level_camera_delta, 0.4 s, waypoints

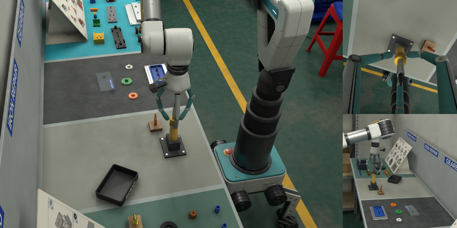R 39 839 843, 0 100 0, -7 0 100, 37, tips 0 -25 199, 22 13 200, -21 13 199. Camera 973, 2 69 72, 100 -3 0

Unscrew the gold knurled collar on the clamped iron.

R499499501500619500501t500501500i499500500m500500500
